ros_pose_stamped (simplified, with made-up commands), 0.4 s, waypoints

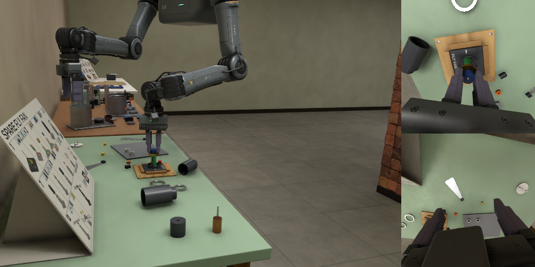R 541 22 259, 0 0 -100, 0 -100 0, 94. L 334 256 87, 0 0 -100, 78 -63 0, 22. Base. Camera 960 1319 438, -60 -76 -23, -79 61 3
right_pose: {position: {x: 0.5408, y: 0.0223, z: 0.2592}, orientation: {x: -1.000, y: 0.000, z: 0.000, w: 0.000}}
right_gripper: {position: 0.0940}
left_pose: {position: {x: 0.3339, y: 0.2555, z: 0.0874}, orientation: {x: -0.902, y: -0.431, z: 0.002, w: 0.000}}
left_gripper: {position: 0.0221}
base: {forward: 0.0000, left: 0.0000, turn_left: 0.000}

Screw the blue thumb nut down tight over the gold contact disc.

right_pose: {position: {x: 0.5409, y: 0.0221, z: 0.2594}, orientation: {x: -1.000, y: 0.000, z: 0.000, w: 0.000}}
left_pose: {position: {x: 0.3352, y: 0.2556, z: 0.0863}, orientation: {x: -1.000, y: -0.021, z: 0.002, w: -0.003}}
left_gripper: {position: 0.0004}
base: {forward: 0.0001, left: 0.0000, turn_left: 0.000}
